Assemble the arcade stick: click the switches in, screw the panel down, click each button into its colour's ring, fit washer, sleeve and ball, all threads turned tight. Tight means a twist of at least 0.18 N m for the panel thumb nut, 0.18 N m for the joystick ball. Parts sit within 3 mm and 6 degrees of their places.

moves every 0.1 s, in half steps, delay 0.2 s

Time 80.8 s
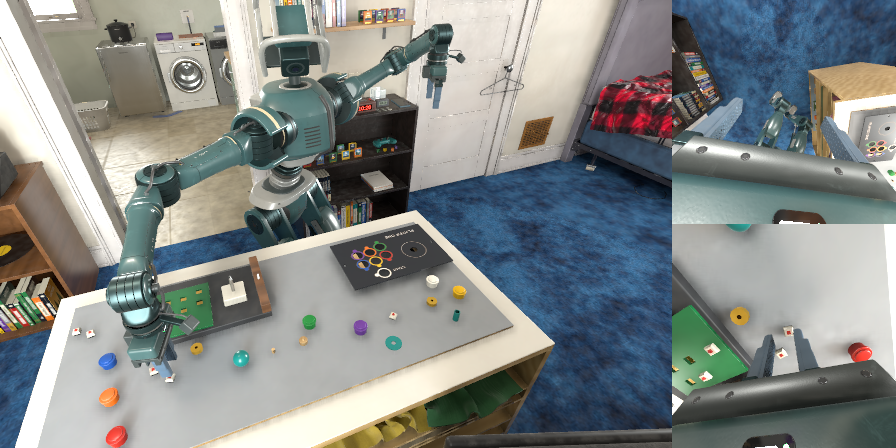C537 R414670353500600500510500401027e400604426 L588606573500600499499499400110e562584635

hold
hold
hold
hold
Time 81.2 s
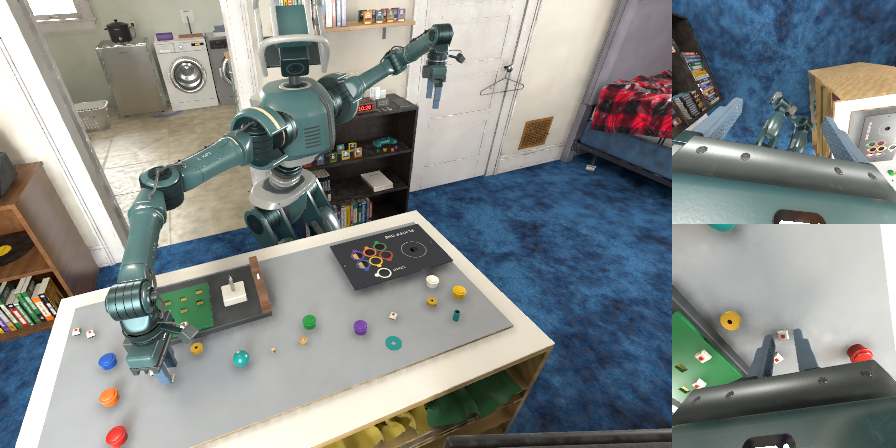C537 R414672352500600500509500400027e402605425 L588606573500600499499499400110e562584635

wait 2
R498506502
R496512501500502500500
R493518503
R496520501
R496518501
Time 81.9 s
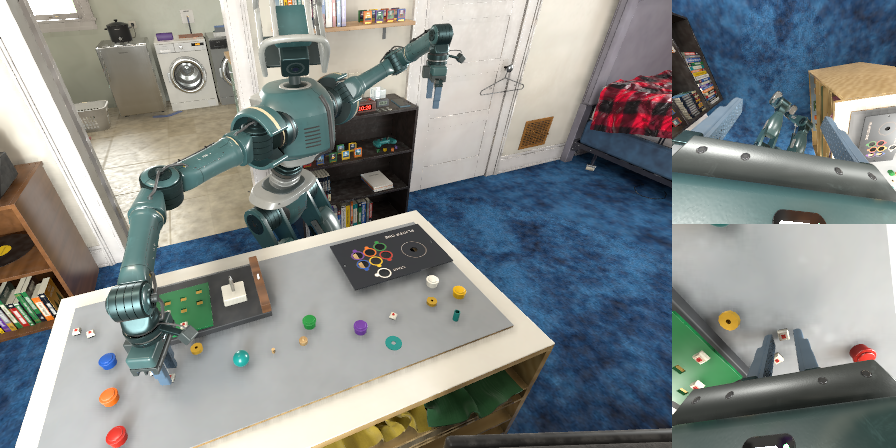C537 R413674352500600500508500400027e402605425 L588606573500600500499500400110e562584635

R500512500
hold
R500502500
R500500500500500500473
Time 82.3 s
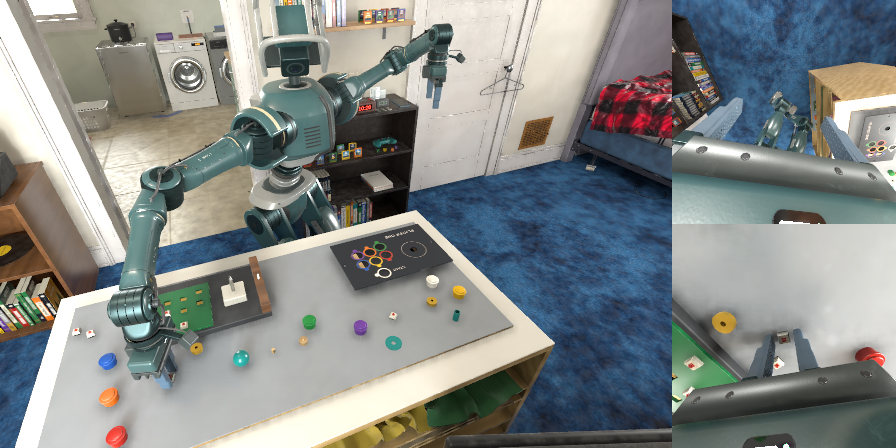C537 R413677352500600500508500400027e402605425 L588606573500600500499500400110e562584635

hold
hold
hold
hold
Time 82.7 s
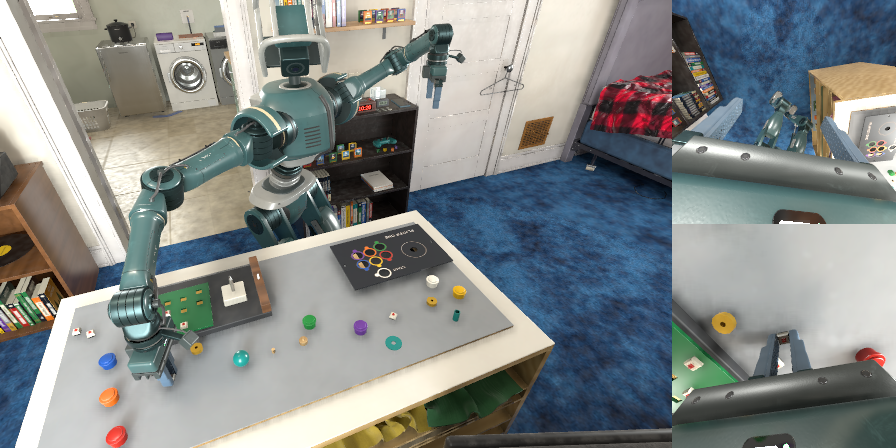C537 R413677352500600500508500400016e402605425 L588606573500600500499500400110e562584635

hold
R498488500
R499474504
R502460525500494500500
R503452551500488500500e439494544
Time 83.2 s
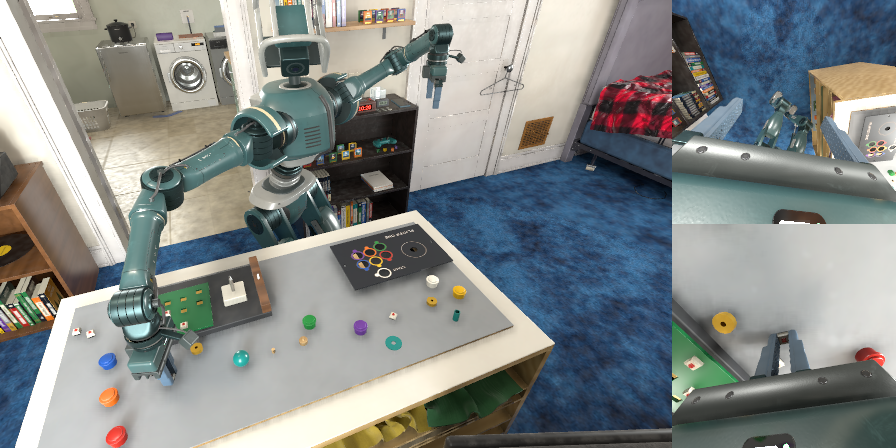C537 R413677352500600500508500400014e402605425 L588606573500600500499500400110e562584635

R502450582500486500500e421494567
R503456606502484500500e419496579
R505470621502482500500e423494588
R504486623502482498500e433496590
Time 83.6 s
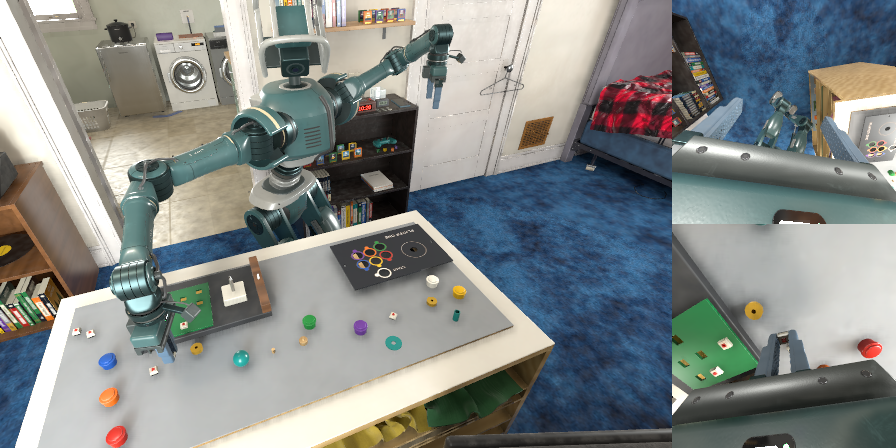C537 R413667362500600499515499401014e391603434 L588606573500600500499500400110e562584635

R504504614502482498500
R504516602502482498500
R503520584502484500500
R503520563502488500500
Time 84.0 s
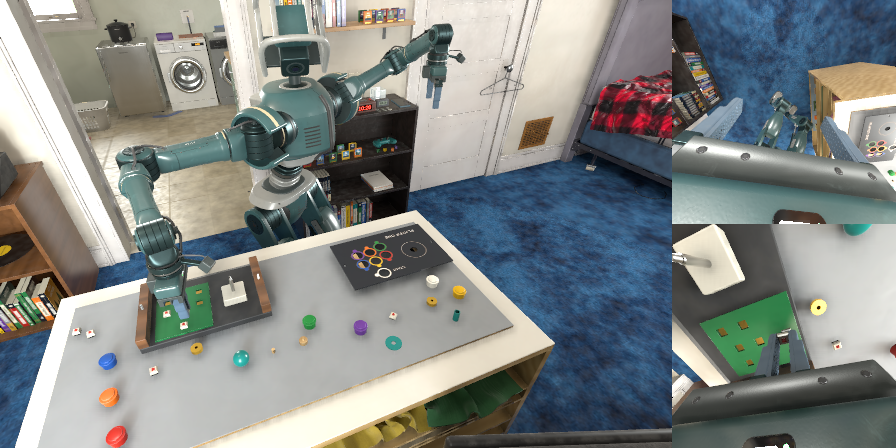C537 R414664386500600499527499404014e377602452 L588606573500600500499500400110e562584635

R502522537502492498500e490502525
R501522516e496506509
R499514504e500508500
hold
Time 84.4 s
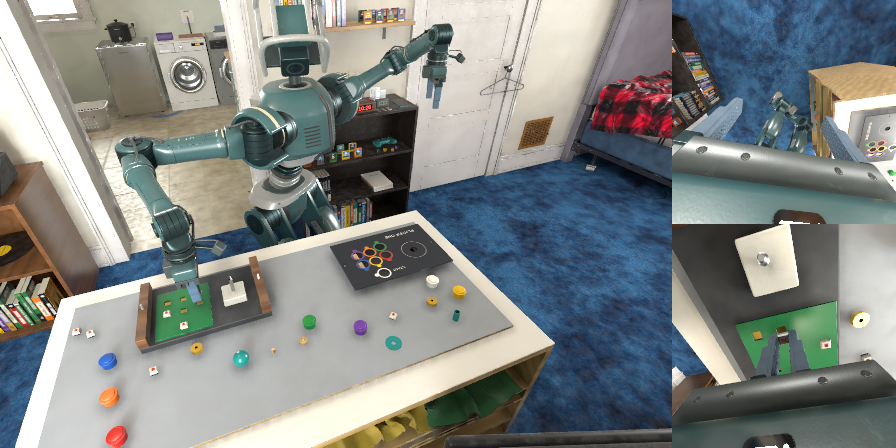C537 R414667399500600499535500407014e372601462 L588606573500600500499500400110e562584635

hold
hold
hold
hold
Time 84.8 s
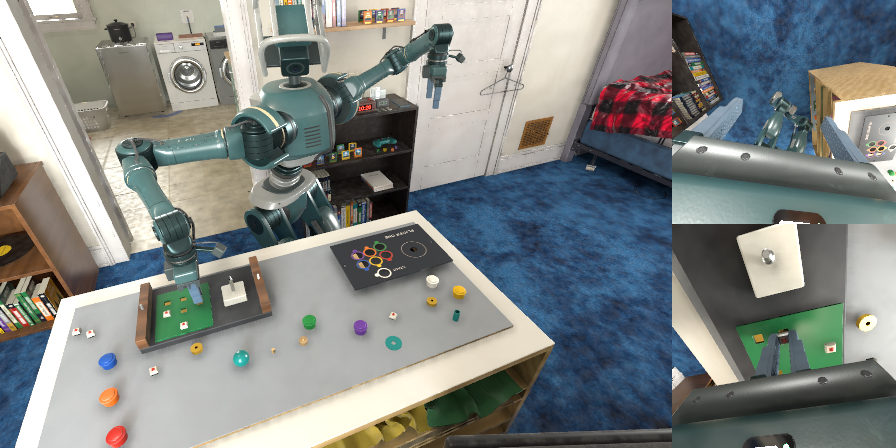C537 R414670400500600500536500407014e372602462 L588606573500600500498500400110e562584635

hold
R500502500
R500508498
R500510498
R500512500
R500512500
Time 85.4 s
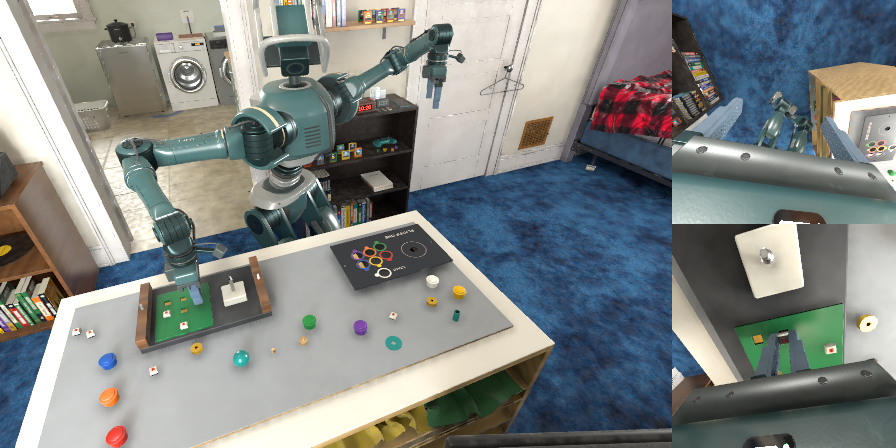C537 R414670400500600500536500407014e372602462 L588606573500600500499500400110e562584635

R500512500
R500510500
R500514500
R500518500
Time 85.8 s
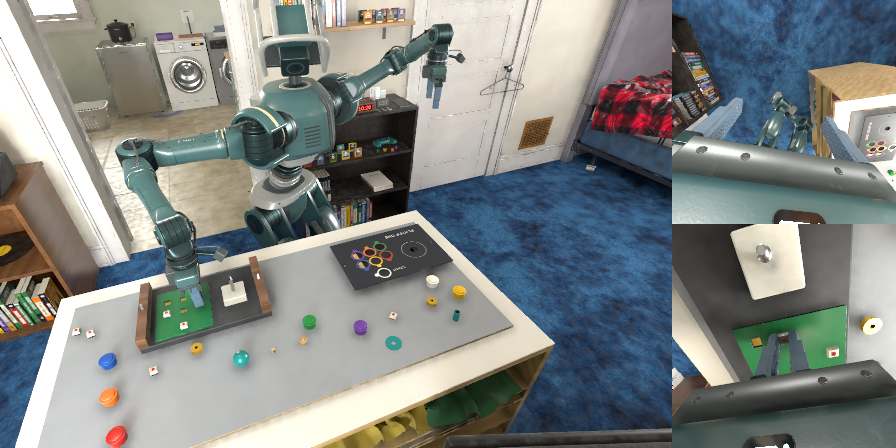C537 R414672400500600500536500407014e372602461 L588606573500600499499499400110e562584635

R500522500
R500526500
R500530500
R499504496
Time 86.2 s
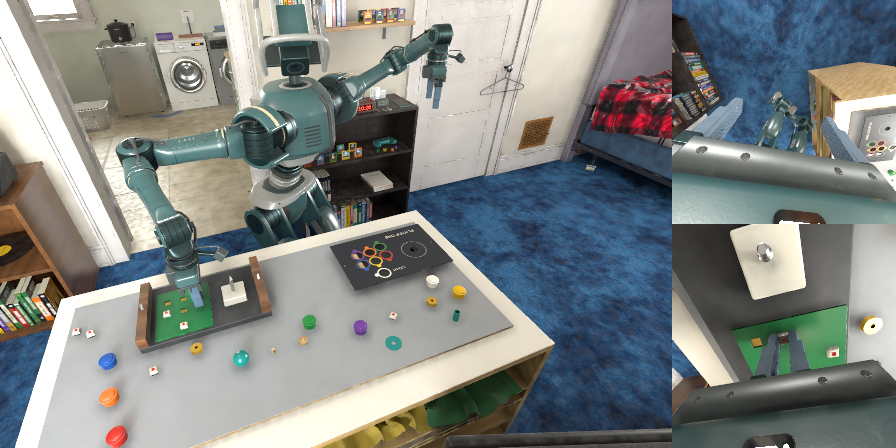C537 R414673400500600499536499407014e372602461 L588606573500600499498499400110e562584635

R500502498502500500500
hold
hold
hold
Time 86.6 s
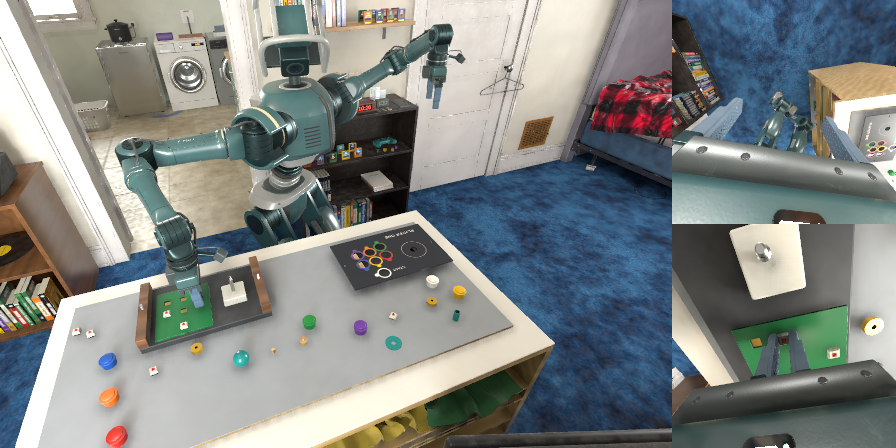C537 R414673400500600501536501407014e372602461 L588606573500600500498500400110e562584635

hold
R500500500
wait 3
R500500500500500500510
R500500500500500500508
hold
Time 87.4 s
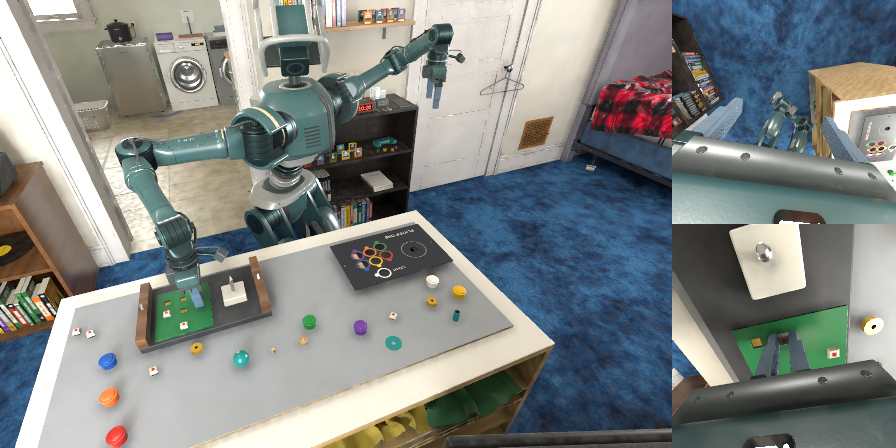C537 R414673400500600500536500407014e372602461 L588606573500600500499500400110e562584635

R500490500
R500472500500500500505
R514450499500496500500
R537432497500490500500e507492485
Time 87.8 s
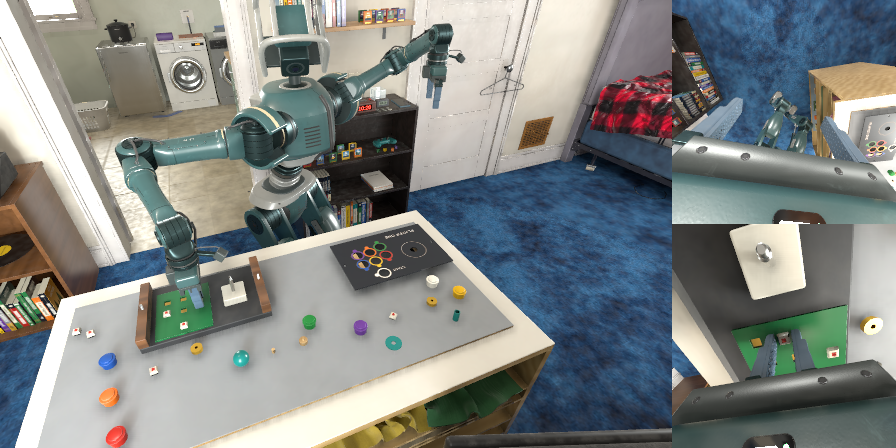C537 R414673400500600500536500407022e372601461 L588606573500600500499500400110e562584635

R566420496502486500500e517498462
R587416493502484500500e529498442
R607440491500480500500e542500424
R623478492500480500500e552504416
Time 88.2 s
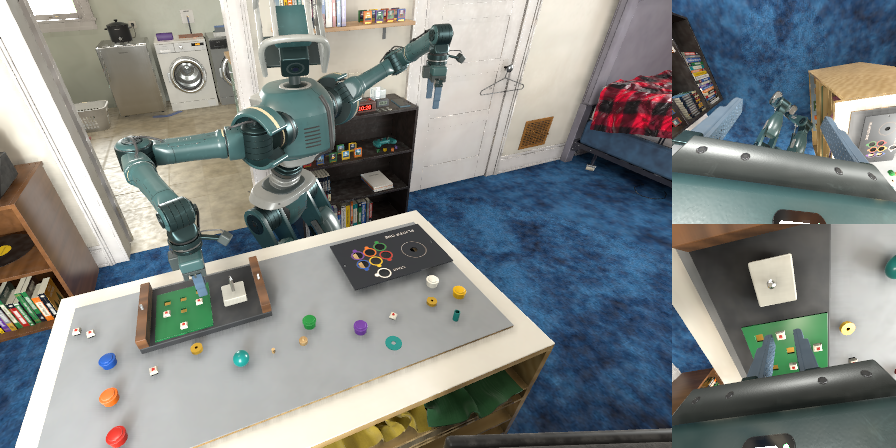C537 R419661400500600500540500408027e374600458 L588606573500600500499500400110e562584635

R634508491500478500500e568508406
R636522490500478500500
R634526489500476500500
R632530491500476500500
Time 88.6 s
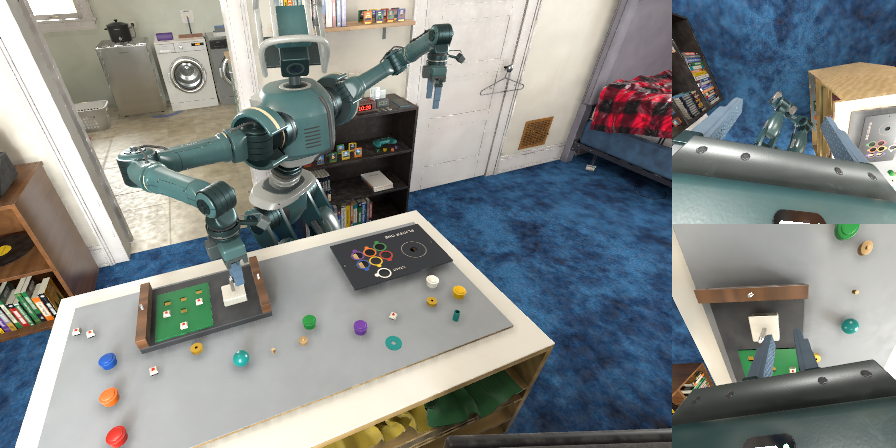C537 R446652398500600500554500416027e384601441 L588606573500600500499500400110e562584635

R632528489500476498500
R634528489500476498500
R634526489498476498500
R634526489498476500500
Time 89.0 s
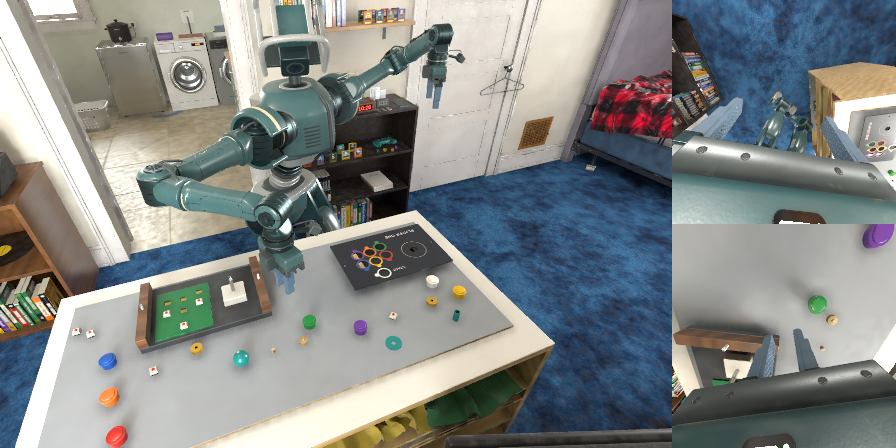C537 R474657395499600500568501427027e404603424 L588606573500600500499500400110e562584635

R632528489500478500500e624518467
R632528489500478500500e630516479
R626524488498480498500e624512490
R619524491498480498500
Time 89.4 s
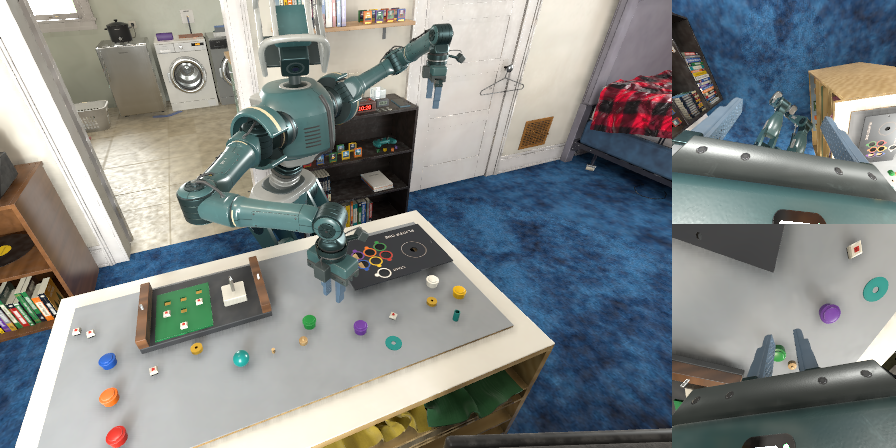C537 R502663393499600501579501439027e430608414 L588606573500600500499500400110e562584635

R601522490498482498500
R583520492498484500500
R552520493498490500500
R525522496
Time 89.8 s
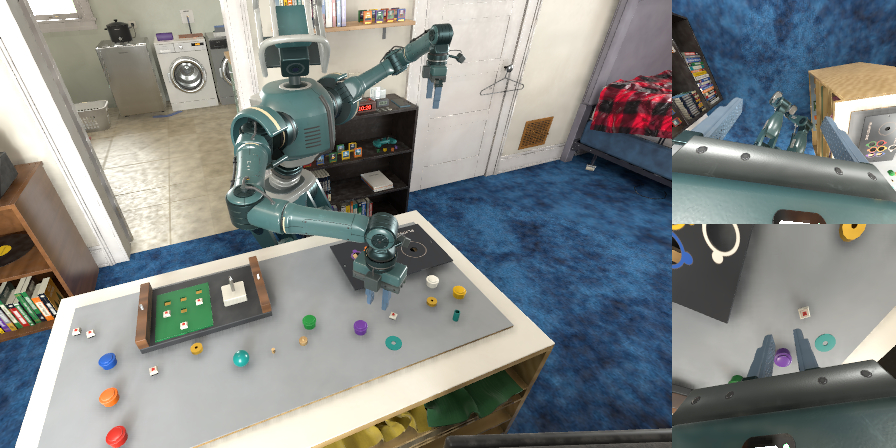C537 R525668392500600501587501450027e455611414 L588606573500600500499500400110e562584635

R507518497
hold
hold
hold
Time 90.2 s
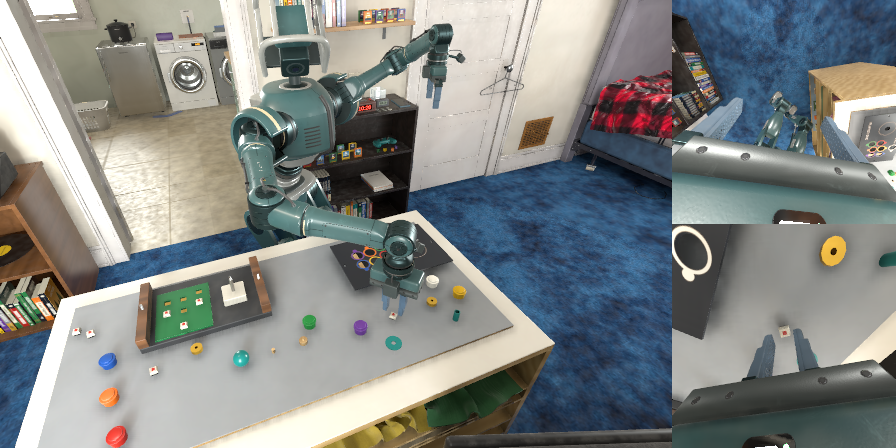C537 R535672391500600500589500455027e463613415 L588606573500600500499500400110e562584635

hold
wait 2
R500510498500498500500
R500520498500496500500
R500524500
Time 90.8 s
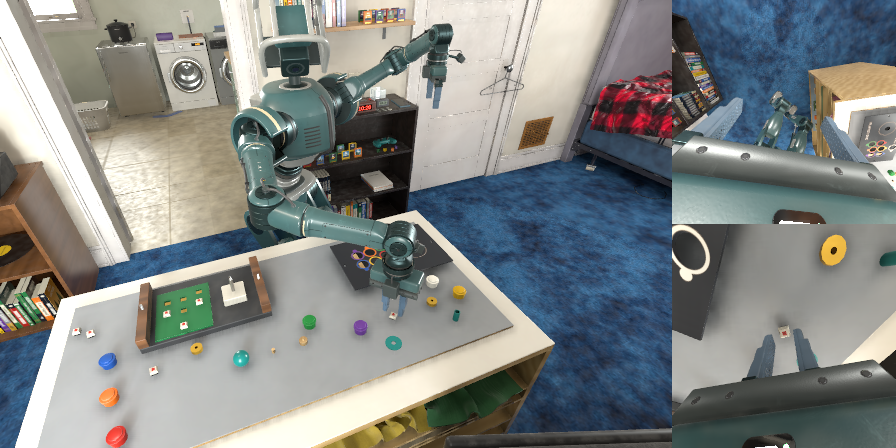C537 R535672391500600500589500455027e463613415 L588606573500600500499500400110e562584635

R502518500
R500510500
R500504500
hold
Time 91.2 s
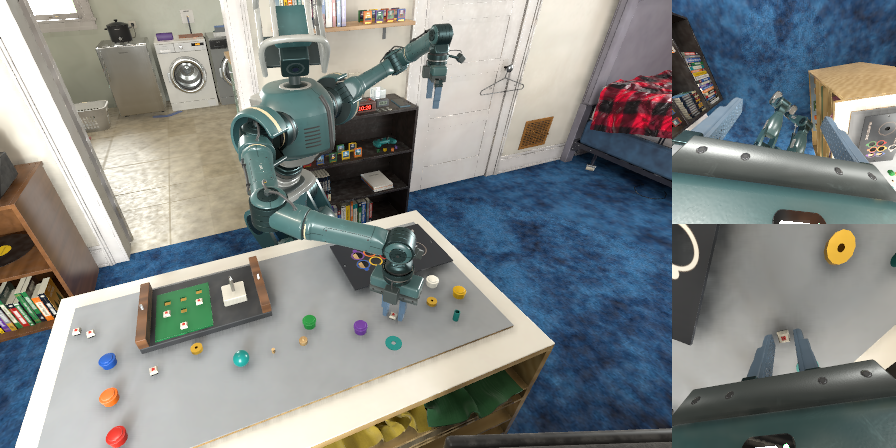C537 R535677391500600500590500457027e464614416 L588606573500600500499500400110e562584635

R500500500500500500473
hold
hold
hold
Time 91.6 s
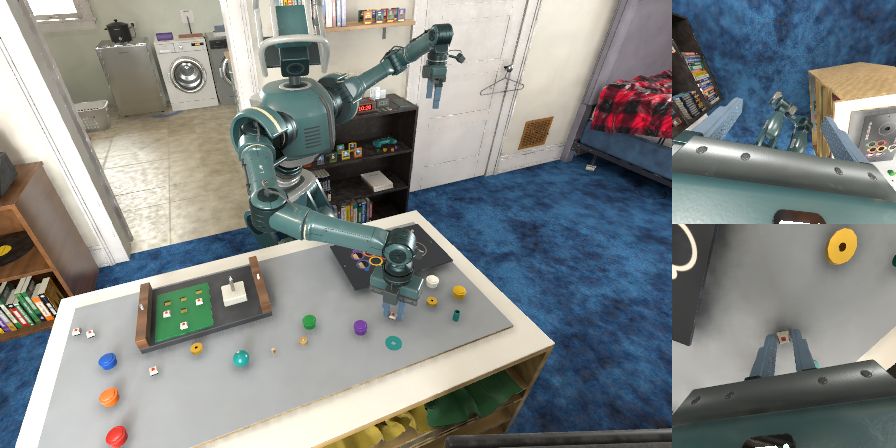C537 R535677391500600500590500457018e464615416 L588606573500600500499500400110e562584635

hold
hold
R500484500
R494468501
R463456503500506500500
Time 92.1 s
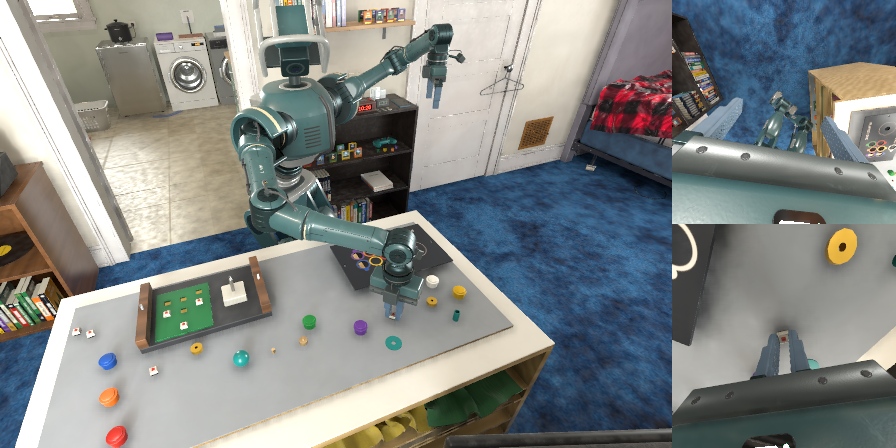C537 R535677391500600500590500457014e464615416 L588606573500600500499500400110e562584635

R426456505500510500500
R393458505502514500500
R375464508502516500500
R366468511502518500500
